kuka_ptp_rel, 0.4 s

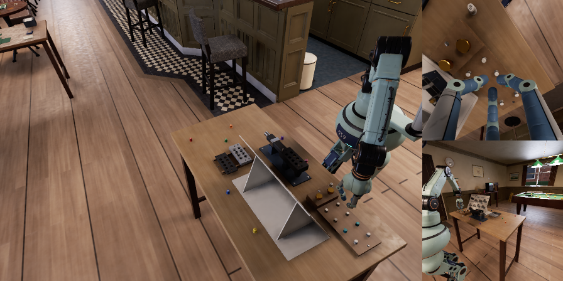R joints -40 35 94 -8 45 -65, 395 348 91, 0 -1 -100, -36 93 -1, 18, tips 0 -17 147, 15 9 146, -14 9 146. Torso joints 277. Base. Camera 1058 739 1003, -24 -70 -67, -92 39 -8

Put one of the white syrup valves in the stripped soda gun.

PTP_REL {A1 -1.53, A2 3.71, A3 -3.15, A4 -0.50, A5 -0.35, A6 0.91}
GRIP(18.9)
